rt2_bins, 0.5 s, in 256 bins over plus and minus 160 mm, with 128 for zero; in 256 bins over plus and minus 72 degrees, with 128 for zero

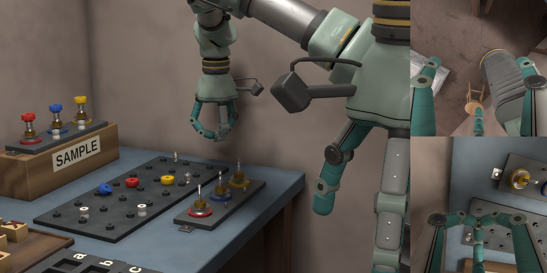R 35 -703 79, 0 0 -100, 99 17 0, 9, tips 0 -13 132, 10 6 132, -12 6 132. L 444 86 259, 0 0 -100, 0 -100 0, 142, tips 0 82 147, 71 -41 147, -71 -41 147. Base. Camera 826 362 468, -56 -78 -28, -81 59 -2

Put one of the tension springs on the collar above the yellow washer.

0 146 198 129 127 128 107 255 128 128 128 128 128 128 128 128 128 128 128 128 128 128 128 0 128 128 128 128 128 128 128 128 128 128 128 128
